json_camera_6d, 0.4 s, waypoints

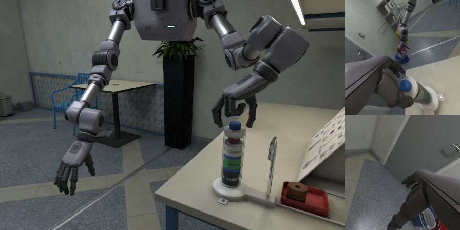R -315 231 783, 0 96 28, -33 26 -91, 96, tips 15 -12 123, 26 105 124, 5 106 125, -16 106 122, -40 102 103. L 170 20 616, -1 96 28, 99 4 -11, 62, tips 15 -8 124, 24 -85 126, 5 -85 125, -11 -40 66, -27 -38 59. Base. Camera 1226, 0 -96 -28
{"right": {"position": [-0.315, 0.231, 0.783], "rotation": [0.943, 0.094, -0.318, -0.332, 0.261, -0.907], "gripper": 0.096, "thumb": [0.015, -0.012, 0.123], "index": [0.026, 0.105, 0.124], "middle": [0.005, 0.106, 0.125], "ring": [-0.016, 0.106, 0.122], "little": [-0.040, 0.102, 0.103]}, "left": {"position": [0.170, 0.020, 0.616], "rotation": [0.119, -0.276, 0.954, 0.993, 0.041, -0.112], "gripper": 0.062, "thumb": [0.015, -0.008, 0.124], "index": [0.024, -0.085, 0.126], "middle": [0.005, -0.085, 0.125], "ring": [-0.011, -0.040, 0.066], "little": [-0.027, -0.038, 0.059]}, "base": [0.000, 0.000, 0.000]}

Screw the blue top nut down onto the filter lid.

{"right": {"position": [-0.315, 0.231, 0.783], "rotation": [0.944, 0.094, -0.318, -0.331, 0.261, -0.907], "gripper": 0.096, "thumb": [0.015, -0.012, 0.123], "index": [0.026, 0.105, 0.124], "middle": [0.005, 0.106, 0.125], "ring": [-0.016, 0.106, 0.122], "little": [-0.040, 0.102, 0.103]}, "left": {"position": [0.139, -0.021, 0.624], "rotation": [-0.299, -0.268, 0.916, 0.954, -0.075, 0.290], "gripper": 0.063, "thumb": [0.015, -0.008, 0.124], "index": [0.024, -0.086, 0.126], "middle": [0.005, -0.086, 0.125], "ring": [-0.012, -0.041, 0.065], "little": [-0.027, -0.038, 0.059]}, "base": [0.000, 0.000, 0.000]}
